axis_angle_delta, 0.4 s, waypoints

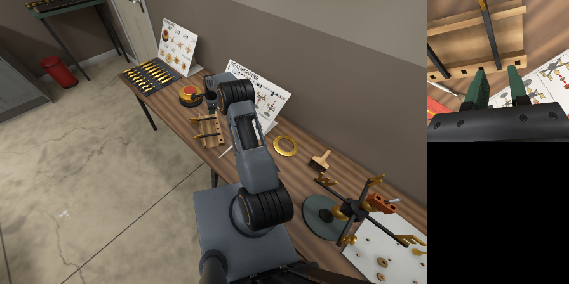R 645 19 114, 0 0 -100, 100 -6 0, 32. Base. Camera 8 151 786, 52 -12 -84, -22 -98 0

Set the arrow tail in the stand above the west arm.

position: -0.1 1.6 -2.3; rotation: 0.00 0.01 1.00 1.0
base: 0.0 0.0 0.0
